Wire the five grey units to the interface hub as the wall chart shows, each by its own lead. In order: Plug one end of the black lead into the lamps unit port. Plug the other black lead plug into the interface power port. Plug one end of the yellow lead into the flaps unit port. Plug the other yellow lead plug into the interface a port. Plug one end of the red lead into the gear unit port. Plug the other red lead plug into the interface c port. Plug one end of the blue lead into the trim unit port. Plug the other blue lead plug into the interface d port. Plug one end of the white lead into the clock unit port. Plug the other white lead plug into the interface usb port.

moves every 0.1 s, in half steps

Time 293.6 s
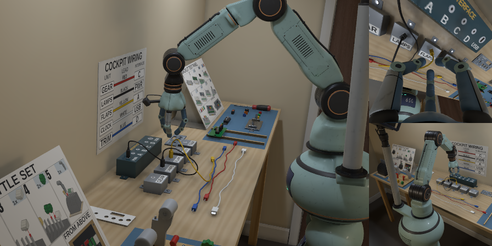C516 R497622641502599512520488597023t500481647i517510647m483509647e566510628

R515490505506464493500
R514492503506464493500
R514492503507464491500
R515494505507464491500
R516496507505464491500
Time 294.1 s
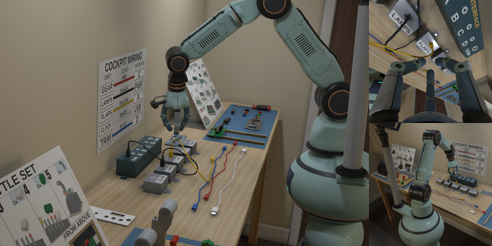C516 R501620642504598519485481597023t500481647i517510647m483509647e568507627

R517496506505462491500
R517496504506464489500
R517496506506464489500
R516496507506464489500
R517498506506466489500
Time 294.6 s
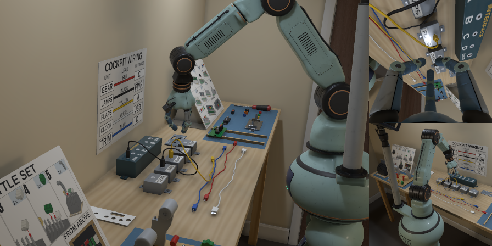C516 R505619644506596526451480585023t500481647i517510647m483509647e571505626

R519498505506466487500
R519498505506464487500
R517500506506464487500
R518500508506464487500
R520500507505466485500
